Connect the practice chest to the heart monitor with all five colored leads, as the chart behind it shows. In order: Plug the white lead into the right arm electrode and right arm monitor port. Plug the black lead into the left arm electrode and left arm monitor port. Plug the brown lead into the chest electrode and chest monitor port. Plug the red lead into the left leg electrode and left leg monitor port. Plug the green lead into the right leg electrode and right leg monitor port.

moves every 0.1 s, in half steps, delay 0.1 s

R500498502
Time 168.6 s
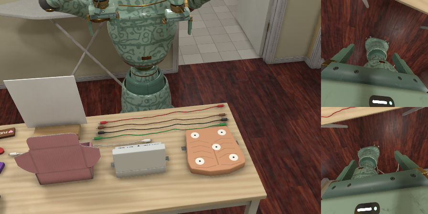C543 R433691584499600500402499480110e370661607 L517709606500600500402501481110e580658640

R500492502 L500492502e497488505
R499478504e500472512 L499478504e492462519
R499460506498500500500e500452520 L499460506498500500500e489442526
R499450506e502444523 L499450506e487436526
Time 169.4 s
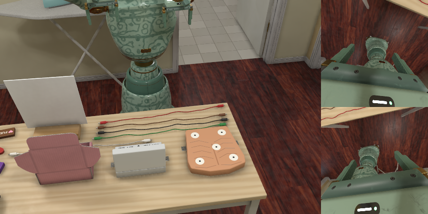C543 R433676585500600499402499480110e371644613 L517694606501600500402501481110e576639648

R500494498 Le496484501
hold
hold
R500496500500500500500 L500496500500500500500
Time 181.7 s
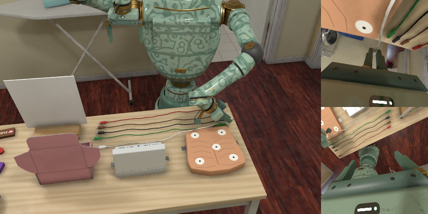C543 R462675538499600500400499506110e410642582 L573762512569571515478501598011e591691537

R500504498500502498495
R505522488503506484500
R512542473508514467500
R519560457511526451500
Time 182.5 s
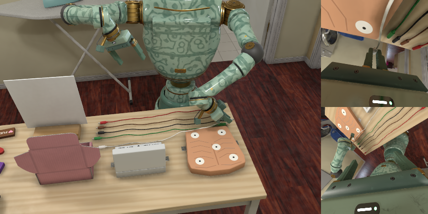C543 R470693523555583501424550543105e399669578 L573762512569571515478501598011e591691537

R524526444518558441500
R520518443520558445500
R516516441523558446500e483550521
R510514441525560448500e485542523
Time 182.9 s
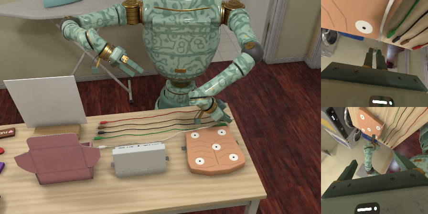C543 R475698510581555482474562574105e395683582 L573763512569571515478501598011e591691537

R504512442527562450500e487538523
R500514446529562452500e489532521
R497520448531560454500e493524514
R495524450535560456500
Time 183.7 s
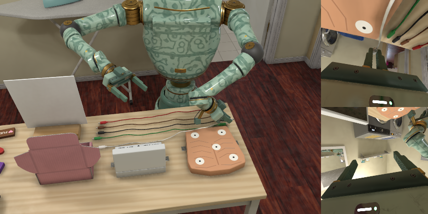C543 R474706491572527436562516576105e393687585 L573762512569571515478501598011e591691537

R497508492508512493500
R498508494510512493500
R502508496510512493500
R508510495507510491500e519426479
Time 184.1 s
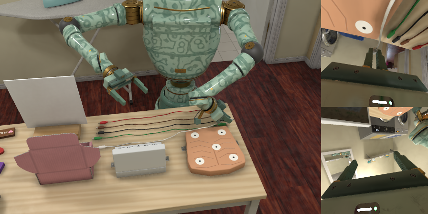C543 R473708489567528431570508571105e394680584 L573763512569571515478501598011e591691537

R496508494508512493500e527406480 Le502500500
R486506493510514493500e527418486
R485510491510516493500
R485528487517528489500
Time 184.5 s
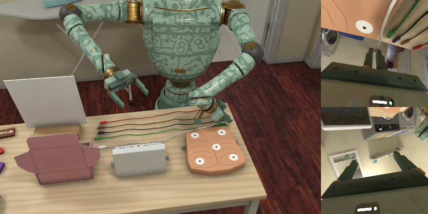C543 R473710488562528427576499564105e400664580 L573762512569571515478501598011e591691537

R481540479527540484500e544448469
R477546480531546482500e536476470
R471558484533552482500e530492470
R465568488535558484500e538494463
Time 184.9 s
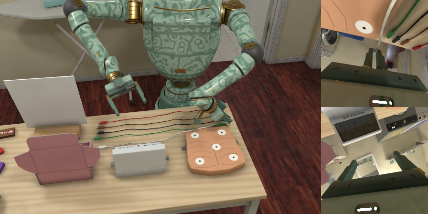C543 R468720483541538417591476534105e407657573 L573763512569571515478501598011e591691537

R457576491537564486500e541500459
R449578491537570487500e543508457
R442578498536574492500e539522457
R436574502532576498500e527542460
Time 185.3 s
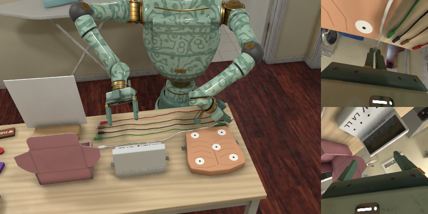C543 R457737481502559419591465478105e416659565 L573763512569571515478501598008e591691537

R434568508528576502500e524558462
R433564516526578504500e520570467
R433558524525578508500e526578466
R436552532523578513500e534576468
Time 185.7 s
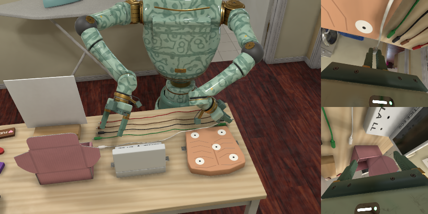C543 R441751483459572444563478426105e421673557 L573763512569571515478501598011e591691537

R447544540521574515500e542570469
R457538543521566515500e548554473
R471528540517552513500
R484518531513536511500
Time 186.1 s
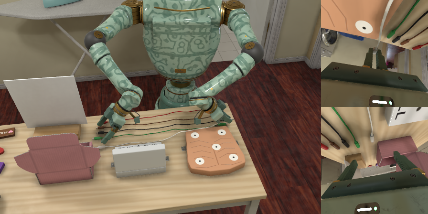C543 R431760492432572485519498402105e430685551 L573763512569571515478501598011e591691537

R493508518506520506500
hold
hold
hold
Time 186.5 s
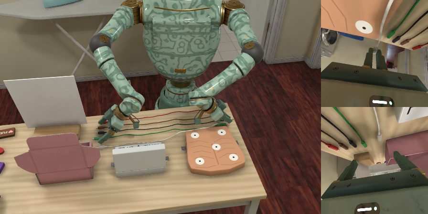C543 R430761494430571491513500401105e433686550 L573762512569571515478501598011e591691537

R500502496500500500460
R499506492500500500460
R501508484500502500460
R503512480500502500460
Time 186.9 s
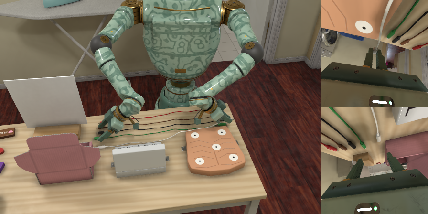C543 R430762491430571491512500401060e435688550 L573762512569571515478501598011e591691537

R503520480500502500462
R503528484
R501540492
R502546496
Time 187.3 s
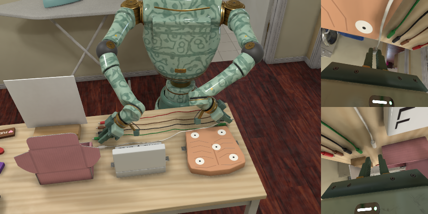C543 R431768488430571492511500401022e440695548 L573763512569571515478501598011e591691537

R500542498
R500534500
R500522502
R502512502
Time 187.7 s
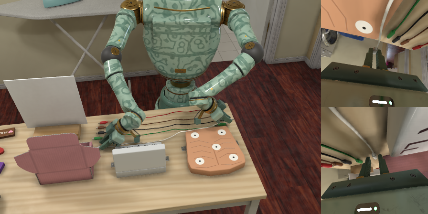C543 R430776488430571492511500401022e443701549 L573763512569571515478501598011e591691537

hold
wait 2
R500502502500500500478
hold
hold
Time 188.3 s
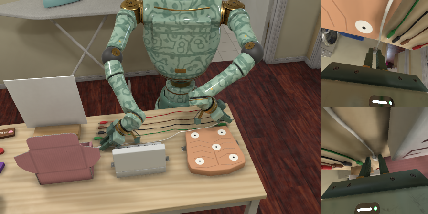C543 R431777487429570492511500401012e444701549 L573763512569571515478501598011e591691537

hold
R500496502 L500498498498500502500
R500490502500502498500 L499494492495498508500
R502476500498504494500 L501490484491494515500
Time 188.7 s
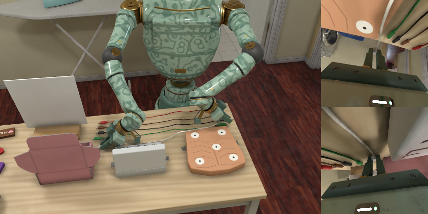C543 R431776488430571492511500401011e443701549 L573762511567573514478502597011e592691537

R508460499491510489500 L500488476487492523500
R516452499485516481500 L500484470484490529500
R522450499480522473500e464448504 L500482468480488533500
R526450498478528467500 L500482466480488533500
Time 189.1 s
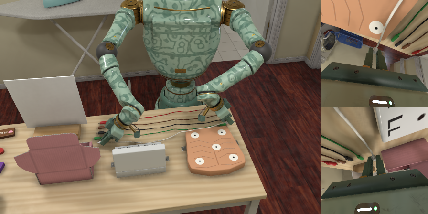C543 R434766487439579491499489401011e437692549 L572759505549586509469507595011e602691539

R530454498476530464500 L500482464480488533500
R538462495476530464500 L500482464480488533500
R546470493476530464500 L500482464480490533500
R551476491474528464500 L500482464480490533500
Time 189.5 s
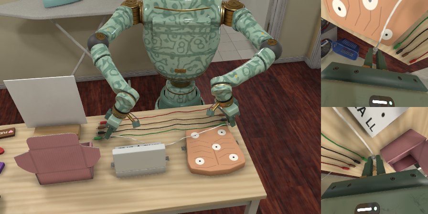C543 R442758486460591487472475407011e429684552 L572756497526597499459512590011e613692543

R555482490474528464500 L500482464480488533500
R555484490474530464500 L498482466480488533500
R557484490474530466500 L498482464480488533500
R557484490474528466500 L500482464480488533500
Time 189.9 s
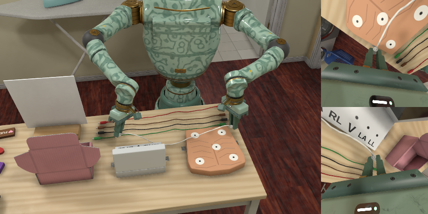C543 R454754483482595475445469423011e424682554 L572752489502599486448513584011e622695548

R557484488474528464500e481496511 L500482464480490533500
R557484488474528464500e485498509 L498482464480490533500
R559484488474528464500e487502509 L498482464480488533500
R559486490474528464500 L500484464478488534500
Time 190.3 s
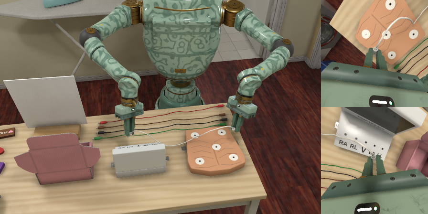C543 R467750481500591458422474443011e421682556 L571748480479593471438510578011e628698553

R557484488474528464500 L500488464478488534500
R557486488474530466500 L498498464480488533500
R557490488474530466500 L497510462480488535500
R557504488476526468500 L499522462482490531500
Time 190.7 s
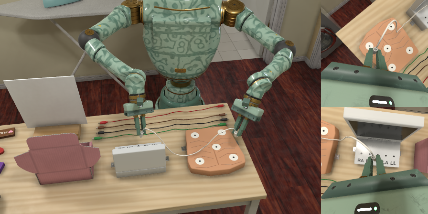C543 R480747478512579440407488465011e420686557 L571748472460580455429504571011e632704558

R557522488478520473500 L500532468486492525500
R547536491485514481500 L497538478489494517500
R530544494491508491500 L497538488495496508500
R516538497496504496500 L500528496498498504500
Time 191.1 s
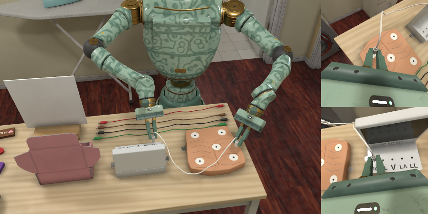C543 R490754476516571431403499477011e425696555 L571756467452570447426500567011e631711559

R506524500 L500516500
R502510502 L498508502
hold
hold
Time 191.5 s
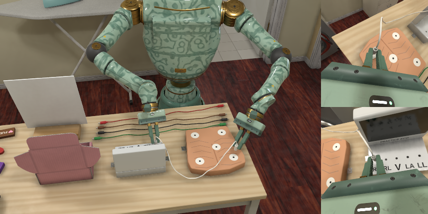C543 R491758476516570430403500477011e426699555 L571758467452570447426500567011e630712560

hold
hold
hold
hold
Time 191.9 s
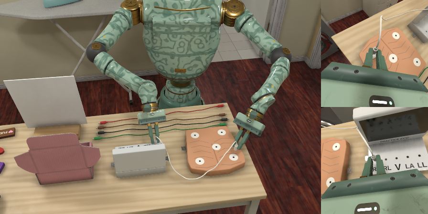C543 R491758476516570430403500477011e426699555 L571758467452570447426500567011e630712560

hold
L500498502
R500498502
L500498502
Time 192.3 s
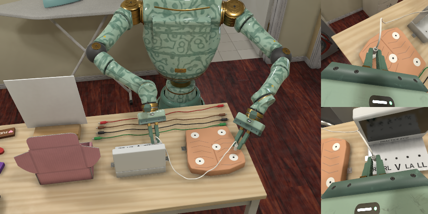C543 R491758476516570430403500477011e426699555 L571758467452570447426500567011e630712560

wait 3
R500504500 L500506500498500500500
R502510498502500498500 L500516498496500500500
R502514498 L498526498494500498500
R502514498 L498530496494500498500
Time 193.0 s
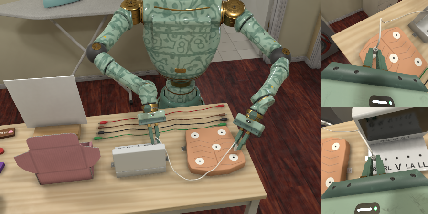C543 R491759476517570431403501478011e427700555 L571761467452569446426501567011e630714560

R502512500 L498524498
R500506500 L500512500498498500500
R500502502
R500500502 L500500502
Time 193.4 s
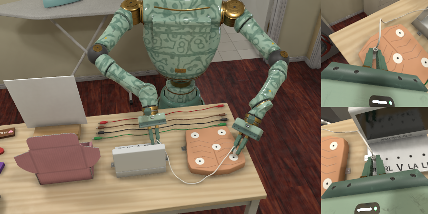C543 R491762475517570431403501477011e427701555 L570765466453568444425503566011e629716560

hold
hold
hold
R500500500500500498500 L498500500
L498502500498502502500
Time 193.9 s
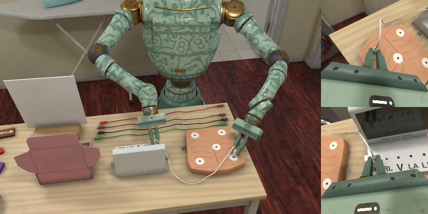C543 R491762475517570431403502477011e427701555 L570765466453568444425503566011e629716560

R498502500 L498504500
R500504502 L500504500
R500506502 L500506500
R500508502 L500508502
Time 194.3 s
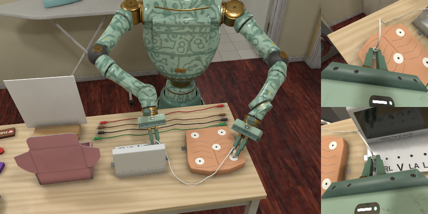C543 R491763475517570431403502477011e427702555 L570767466452567444426503567011e628717560

R500510500 L500510502
R500510500 L500510502
Re502496496 L500510502
hold
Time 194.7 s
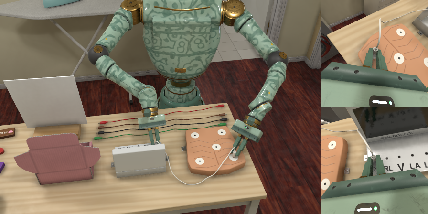C543 R491764475517570431403502477011e428702555 L570767466452566443426503567011e628718561

L500508502
hold
L500508502
R500512502 L500514502
R500518502 L498522502
R500526502 L498530502
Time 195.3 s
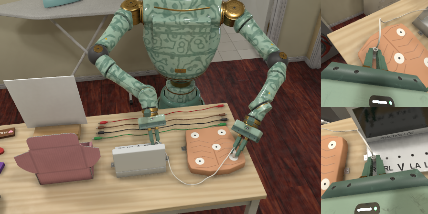C543 R491764475517569430403502477011e428702555 L570768466451566443426503567011e628718561

R500530502 L500536500504500498500
L500534500
R500522502 L500526502
R500512502 L500514502
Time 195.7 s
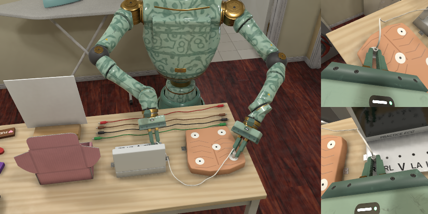C543 R491765475518568429403502478011e428703555 L570769466451565442425503567011e628719561

R500502502 L500502502
R500500502 L500500502
hold
hold
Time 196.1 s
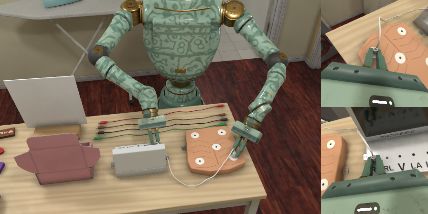C543 R491765475517570431403502477011e428703555 L570769466452567443426503567011e628719561

R500500502502500500511 L500500502500500498511
hold
hold
hold
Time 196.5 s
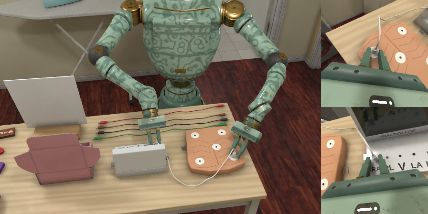C543 R492765475517571431403502477022e428702555 L570769466452567443426503567022e628718561

R498494504 L502496502
R497488510 L505490508
R493476520502498504500 L511480515502500498500
R488464533505492508500 L518470525504502494500
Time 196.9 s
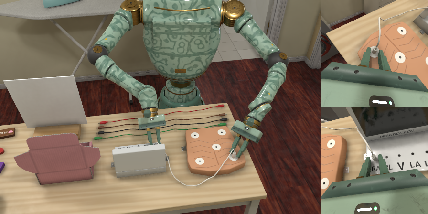C543 R491764477517571432403502477022e426701555 L571768467452567443425503567022e630717562

R483458541511486515500 L522462531507506487500
R479454545518478527500e484430499 L522458537513510477500
R473458544524474532500 L521460541518512469500
R465464542526470536500 L521464543522514462500
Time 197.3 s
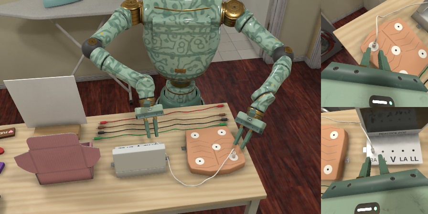C543 R487754486514579440407490465022e421688556 L576759474459577450430508571022e635709562

R454478537528468536508 L515470547523514460540
R444490530529468538500 L507476552523514460540
R438500526527470538500 L500486556523514460540
R433506522527470538500 L492492561523516460511e480468473
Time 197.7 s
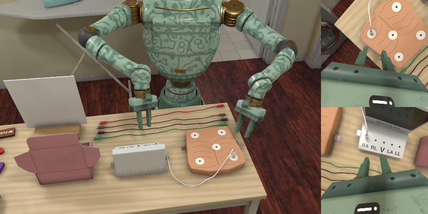C543 R477750493502591458423475441030e420679557 L578753484479592467440515579064e634701558

R431508523529468538500 L488496563521516460500e474468470
R431508521527468538500 L488498561521514458500
R433508520527470538500 L488498561523514458500
R435508520527470538500 L488498563523514460500
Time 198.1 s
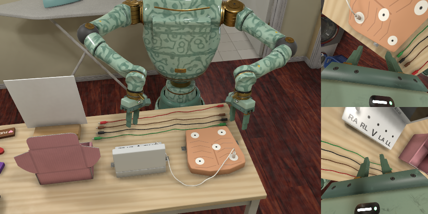C543 R462753497483595475448469421030e421677557 L576753497505598483454517587066e628695552

R435506520527470538500 L488496563523514460500
R433506520526470536500 L486496561523514460500
R433506520524470536500 L486496561523516460500
R435508520525470538500 L486498561523516458500
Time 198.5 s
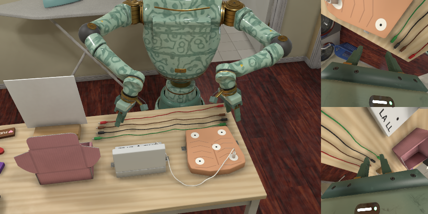C543 R447755502461591486476475406030e422677556 L574752510532595497468514594066e617688545

R437510518525470538500 L490504559523514458500
R441518518524470536500 L492512555521512460500
R447528520522472535500e504528496 L493524551520512465500
R453538519520476529500e500540498 L495534544518510471500
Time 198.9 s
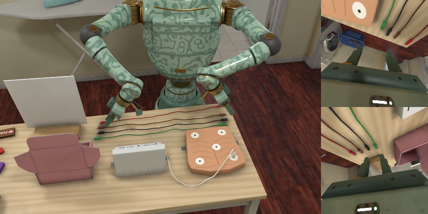C543 R434758505439579490504490401030e423680555 L572754522559581506482506598066e602683539

R463538516513484521500e494542502 L496536536513508479500
R473530514507492512500e487538509 L498528526507504487500
R485518509502496504500e487528509 L499516518
hold
